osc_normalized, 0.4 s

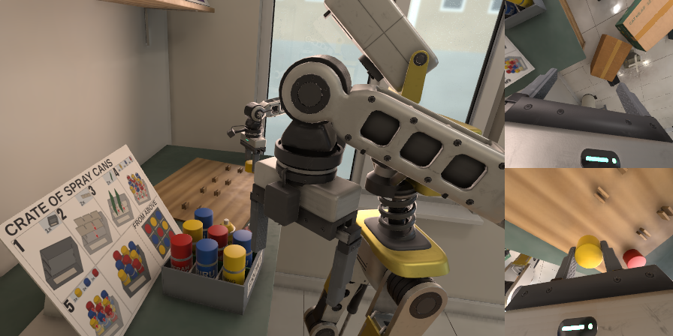R 304 -448 89, 0 0 -100, 36 -93 0, 43. L 386 395 308, 0 0 -100, -57 82 0, 110. Base. Camera 496 709 566, -15 -91 -38, -99 14 6

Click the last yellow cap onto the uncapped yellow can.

[0.158, 0.547, 0.090, 0.000, 0.000, 0.000, 0.44, 0.000, 0.000, 0.000, 0.000, 0.000, 0.000, -1.00, 0.000, 0.000, 0.000]
